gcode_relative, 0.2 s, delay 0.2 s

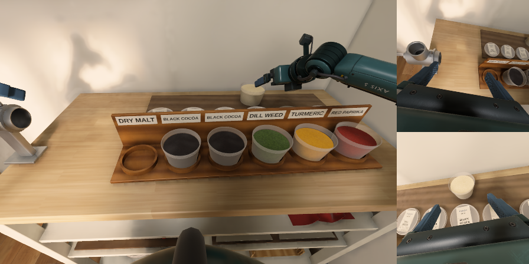R 666 -286 983, 78 9 -61, 11 -99 0, 110. L 418 382 1091, 70 -10 -71, -14 -99 0, 110. Base. Head -2 41. Camera 113 -3 1247, 75 -3 -66, -4 -100 0

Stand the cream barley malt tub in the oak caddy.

T1 G91 G1 X13.6 Y2.4 Z-16.8
